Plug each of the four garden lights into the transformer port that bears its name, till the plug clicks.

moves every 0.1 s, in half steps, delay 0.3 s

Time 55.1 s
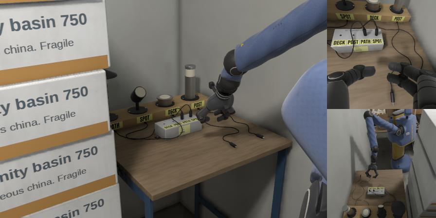C521 R548637585486582556593491536027t500474659i515524660m485524660e619503469

R536522483464492488500
R533528484465492489500
R525528486467492489500
R520526488471492491500
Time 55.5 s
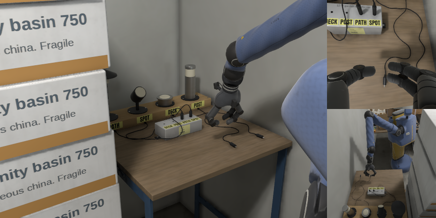C521 R558642581492596528588494546027t500474659i515524660m485524660e614503470

R515526488475494491500
R515528490479494493500
R513526489487496495500
R512522490493498496500
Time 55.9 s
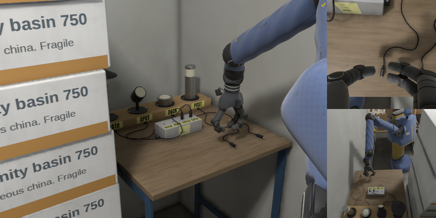C521 R562648578497600509586498552027t500474659i515524660m485524660e607505475

R506514492
R503504495
R502498496
hold
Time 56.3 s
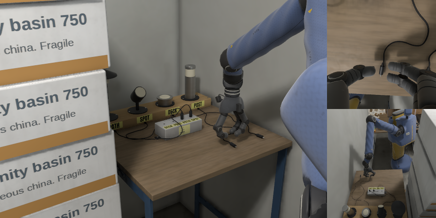C521 R565653576500600500584500554027t500474659i515524660m485524660e601509480

hold
R501498498
hold
hold
hold
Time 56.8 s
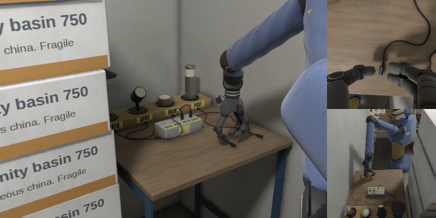C521 R565654576500600500584500554027t500474659i515524660m485524660e601509480

R501508498
R501520498500502500500
R501532498
R501534498
R501526498
